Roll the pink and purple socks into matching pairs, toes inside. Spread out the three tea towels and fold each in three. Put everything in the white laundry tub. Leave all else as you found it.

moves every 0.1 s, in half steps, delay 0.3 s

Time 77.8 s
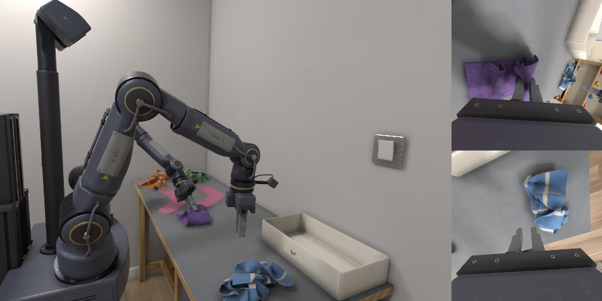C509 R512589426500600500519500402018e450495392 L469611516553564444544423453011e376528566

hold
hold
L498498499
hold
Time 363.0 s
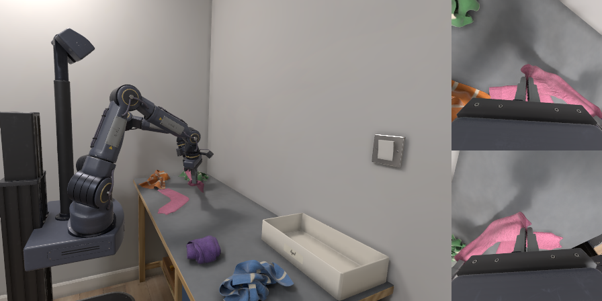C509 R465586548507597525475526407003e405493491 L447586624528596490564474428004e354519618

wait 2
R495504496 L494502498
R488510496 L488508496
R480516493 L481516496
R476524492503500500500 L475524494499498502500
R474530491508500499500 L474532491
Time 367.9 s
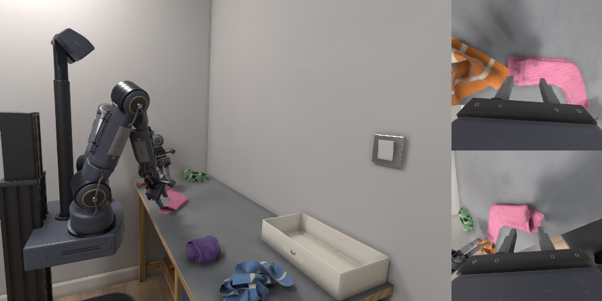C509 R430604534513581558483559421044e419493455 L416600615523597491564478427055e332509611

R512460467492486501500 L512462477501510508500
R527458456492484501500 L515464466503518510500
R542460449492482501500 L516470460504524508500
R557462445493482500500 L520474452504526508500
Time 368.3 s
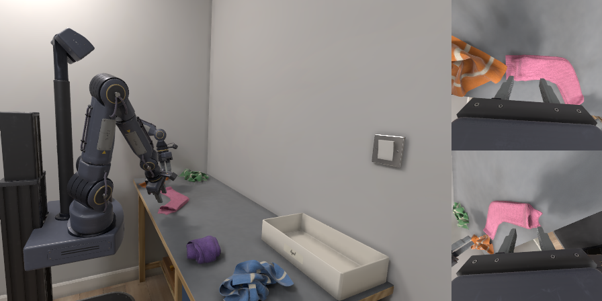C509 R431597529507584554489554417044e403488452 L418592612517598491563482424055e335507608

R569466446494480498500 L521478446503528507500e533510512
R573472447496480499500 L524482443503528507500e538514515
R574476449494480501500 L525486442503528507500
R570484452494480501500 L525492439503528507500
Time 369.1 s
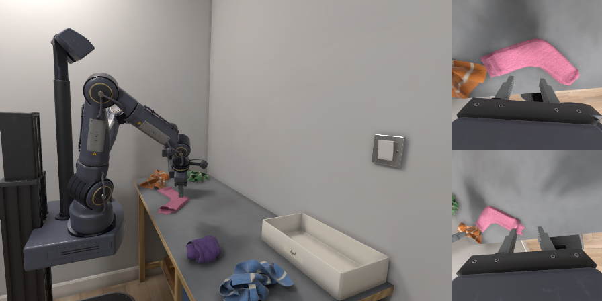C509 R459585507492588546514547413044e406489449 L428585589503600492528492404055e351510611

R559500463500486500500 L507516416506528499500e552512496
R555500465500486500500 L503518414506528499500e554510490
R549500466501486498500 L498520417504526501500e555510485
R540500475501488498500 L497520429504520501500e551510485
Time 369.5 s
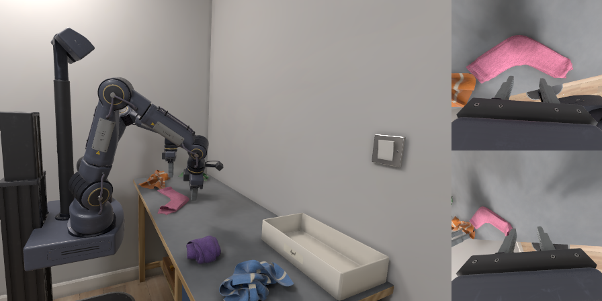C509 R472585499487588545524547415044e415491456 L430588573501600496507496400055e362512610

R529498484498492499500 L497516449503514500500
R514498491498496499500 L498508472500510500500
R504498495 L498502489500504500500
hold
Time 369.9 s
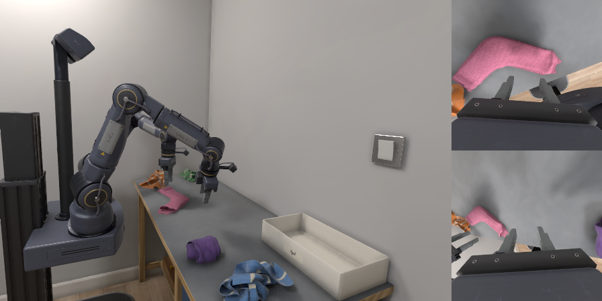C509 R481585493483588544532547418044e423494459 L430592558501600500492500400055e372513607

hold
hold
hold
R499498502
R498498503 L497500500
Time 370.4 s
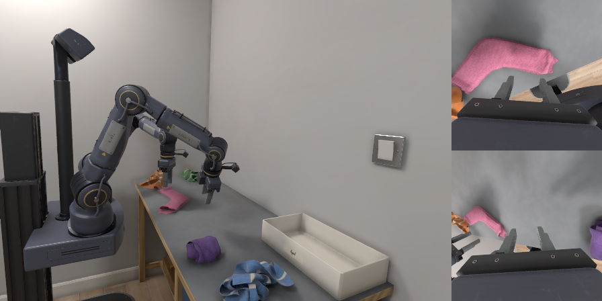C509 R482585492483588544532547418044e423495459 L430592556500600500490500401055e373514606

hold
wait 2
L500502490500502500500
L501508478503504500500
L503516465506506499500
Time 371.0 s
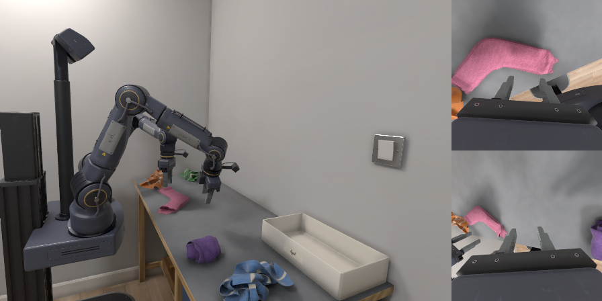C509 R481585493483588544532547418044e423495459 L430592556500600500490500401055e373514606

L503524455506508499500
L502530452506510499500
L503534455506510499500
L503536462506510499500e548520478
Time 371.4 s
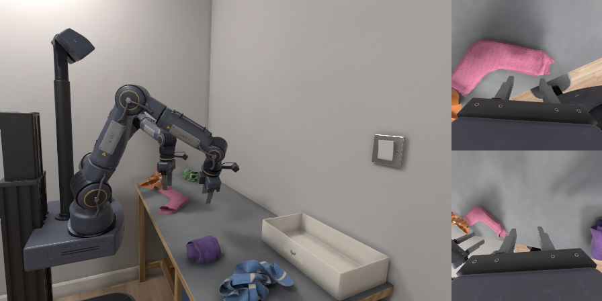C509 R481585493483588544532547418044e423495459 L431596549501600503486503401055e380514603

L502538470507510497500e544522480
L499542477507510497500
L498542486506508499500
L497544493
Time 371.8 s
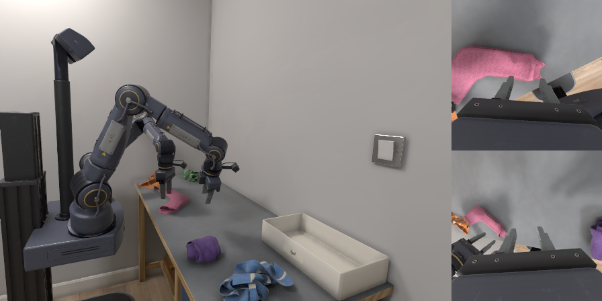C509 R482585493483588544532547418044e423495459 L432604541502600508478508403055e390518597

L496546495503502500500
L498536496
L497524498501500498500
L497512500
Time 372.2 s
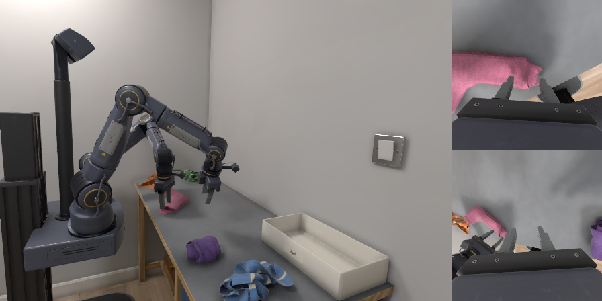C509 R482585493483588544532547418044e423495459 L432614539502599511474511404055e396522594

hold
hold
hold
hold
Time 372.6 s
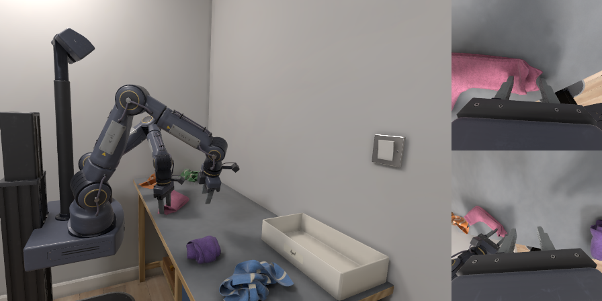C509 R481585493483588544532547418044e423495459 L432618539503599512474512404055e398523593

L500502500
L499504502
L499504502
L497504500
L498504499
L497504500
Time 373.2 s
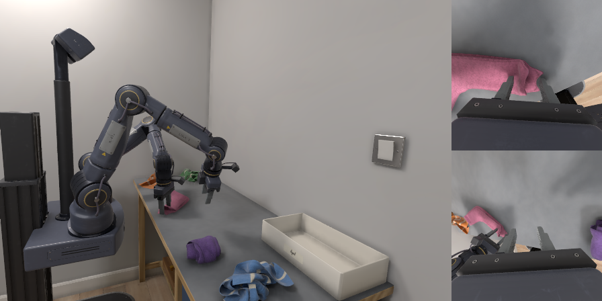C509 R482585493483588544532547418044e423495459 L432619539503599512474512404055e398524593

hold
hold
L499504502500500500460
L499504504500500500460
L500502510503500500460
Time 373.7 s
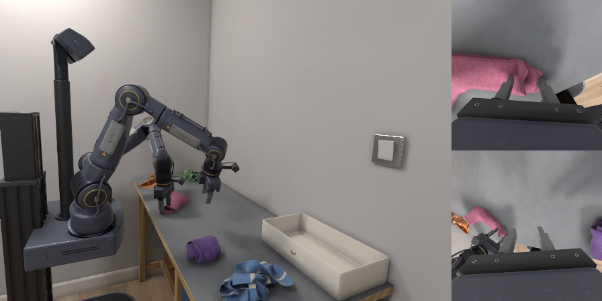C509 R481585493483588544532547418044e423495459 L432619539503599511474512404054e398524594

L501502516
L503502520
L503502520501500498460
L502500514500500500500
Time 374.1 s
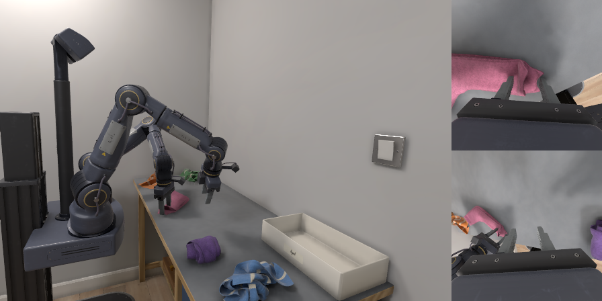C509 R481585493483588544532547418044e423495459 L432619540503599511474511404047e398524594

L500500510
L500502510
hold
hold
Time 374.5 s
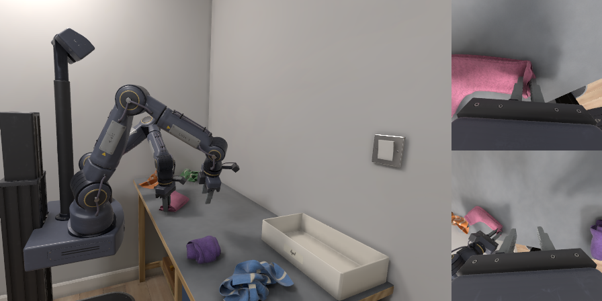C509 R481585493483588544532547418044e423495459 L433619543503599512474512404014e397524596

hold
hold
hold
L498504499
hold
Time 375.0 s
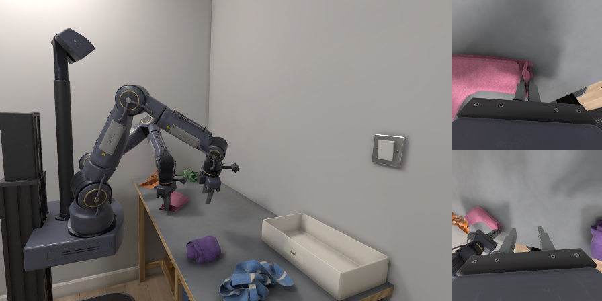C509 R481585493483588544532547418044e423495459 L433619544503599512474512404005e396524596

hold
L499498502494500501500
L498490503489500502500
L501480506483500503500
L501470508479500505500
L502466511475500507500
L501468516471500506500
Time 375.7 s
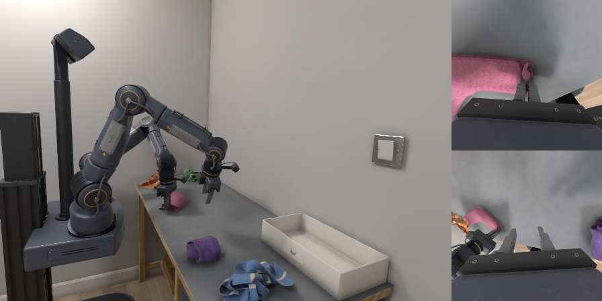C509 R482585493483588544532547418044e423495459 L433618545502600507474507404005e393524600

L503470520468500507500
L505474521467500508500
L505476524469500509500
L504480525469500509500
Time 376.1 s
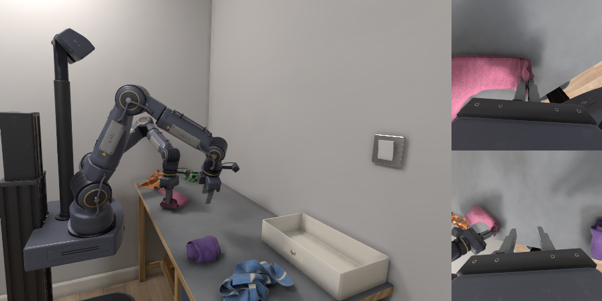C509 R481585493483588544532547418044e423495459 L434611548497599487474487404005e384526610

L506482526469500509500e480550542
L506484529470500508500e482554539
L507488532470500508500
L507496532470500508500
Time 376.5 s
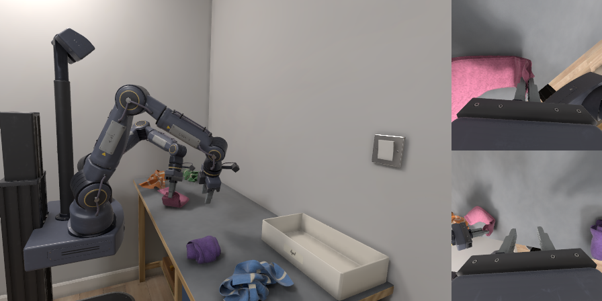C509 R481585493483588544532547418044e423495459 L436606553491593464476463410005e379535620

L508506533470500508500
L509514536470500508500
L505520524473500507500
L502524511474500508500
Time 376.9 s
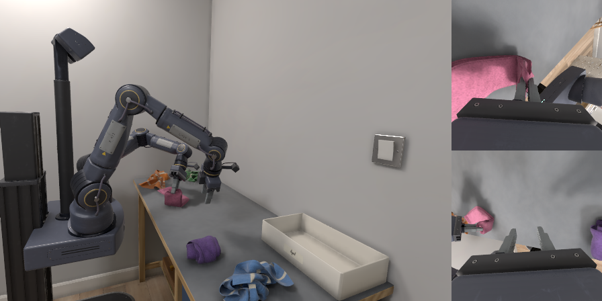C509 R481585493483588544532547418044e423494459 L438604560485581444479442421005e375547626

L499528502478500506500
L497530498482500504500
L497524498488500503500
L498518499492500501500
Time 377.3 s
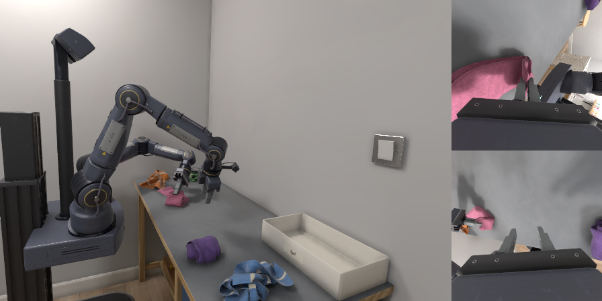C509 R481585493483588544532547418044e423494459 L439609565481567428483426435005e376559629

hold
hold
hold
hold
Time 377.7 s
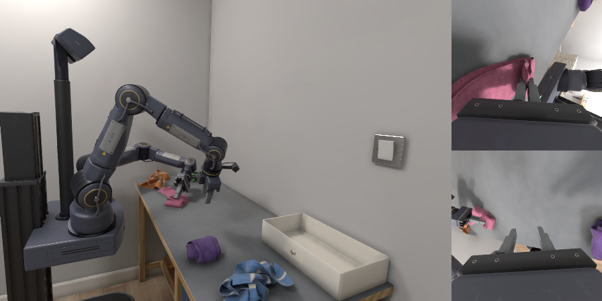C509 R481585493483588544532547418044e423494459 L439614564480560423484420442005e376564629

L497490493499500502540
L495482486499500502540
L495480484500500500540
L495484486500500500540
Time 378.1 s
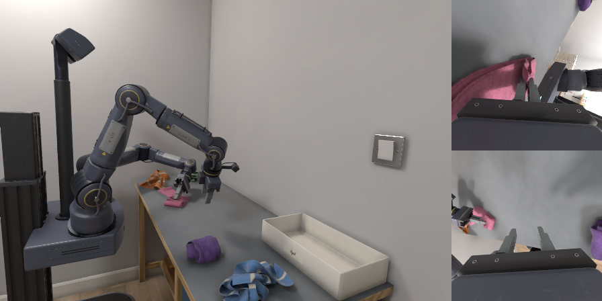C509 R481585493483588544532547418044e423494459 L439614564480560423484420442005e376564629

L497486490500500500538
L496488492e500500500
L496492495e500502500
Le500502500
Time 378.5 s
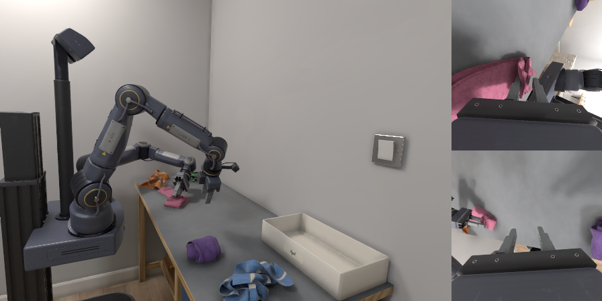C509 R481585493483588544532547418044e423494459 L438611561479560423485420442038e376561629

hold
hold
hold
hold
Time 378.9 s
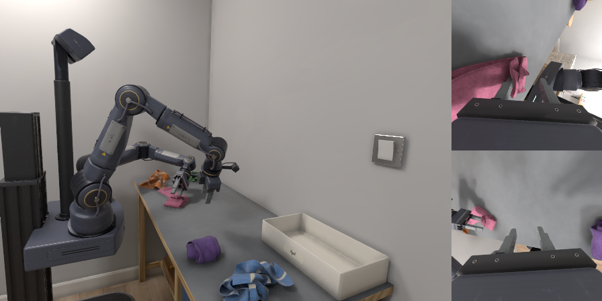C509 R481585493483588544532547418044e423495459 L438609561479560423484420442055e376561629

L502494511
L505486524
L509478536
L510474541501500498500
L506472529510500497500
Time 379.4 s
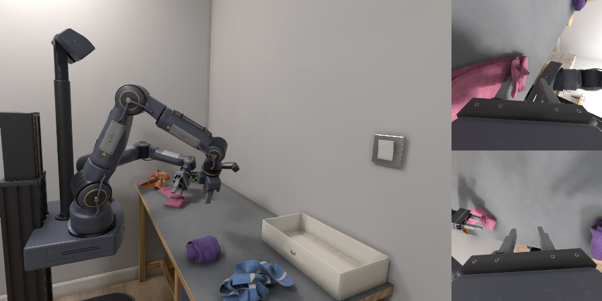C509 R481585493483588544532547418044e423495459 L438608563479560423484420442055e376561629

L502472511518500496500
L498474499525500493500
L498474496530500492500e498448489
L496476492533500492500
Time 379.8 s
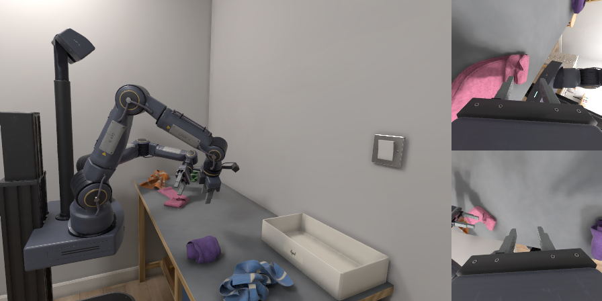C509 R481585493483588544532547418044e423495459 L440602570481565427483424437055e375555628

L495478489531500491500
L497484488530500492500
L497490488530500492500
L495496489531500491500
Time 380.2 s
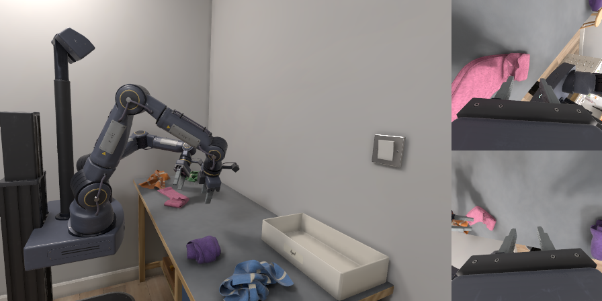C509 R481585493483588544532547418044e423494459 L440597568485582444479443421055e374542625

L495500489531500491500
L497502488530500492500
L495502486532500493500
L493502485531500491500
